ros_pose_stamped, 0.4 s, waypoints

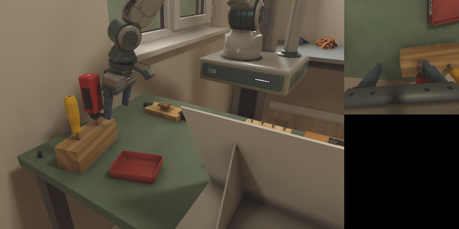R 589 -159 112, 6 -21 -97, 95 30 0, 90. Base. Camera 1023 386 426, -71 -55 -45, -61 79 -1
pose: {position: {x: 0.5886, y: -0.1594, z: 0.1123}, orientation: {x: 0.589, y: 0.800, z: -0.068, w: 0.089}}
gripper: {position: 0.0899}
base: {forward: 0.0000, left: 0.0000, turn_left: 0.000}

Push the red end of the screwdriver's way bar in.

pose: {position: {x: 0.5930, y: -0.1720, z: 0.1119}, orientation: {x: 0.589, y: 0.800, z: -0.067, w: 0.090}}
